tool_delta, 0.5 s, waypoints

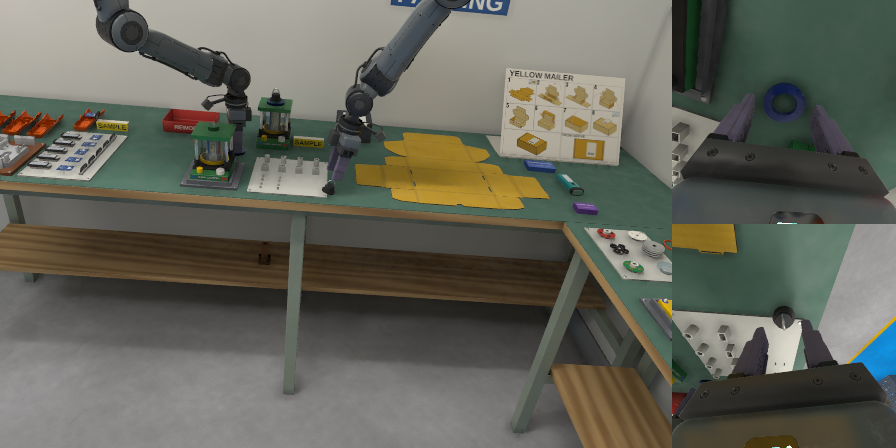R 52 633 1342, -21 98 0, 26 5 -96, 45. L -255 672 1569, 0 100 0, -25 0 97, 74. Base. Camera 1501, 4 51 86, 100 -9 0

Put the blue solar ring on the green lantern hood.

R500500500500500500500 L500499516500500499460 B500500500
